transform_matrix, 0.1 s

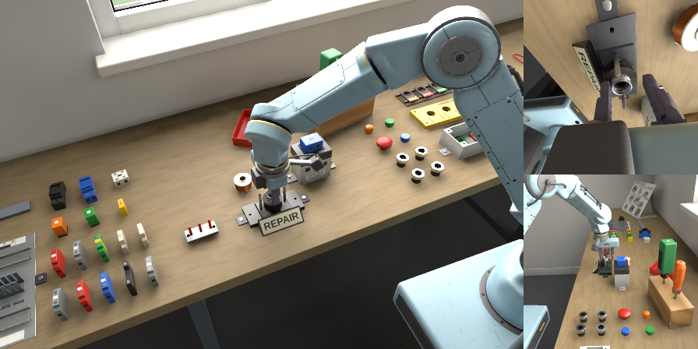R 400 406 58, 0 0 -100, 100 6 0, 41. Base. Camera -157 584 727, 68 -19 -71, -32 -95 -6
matrix: -0.055 0.998 -0.001 0.400 0.998 0.055 -0.001 0.406 -0.001 -0.001 -1.000 0.058; gripper: 0.041
base: 0.000 0.000 0.000

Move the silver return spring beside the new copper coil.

gripper: 0.023
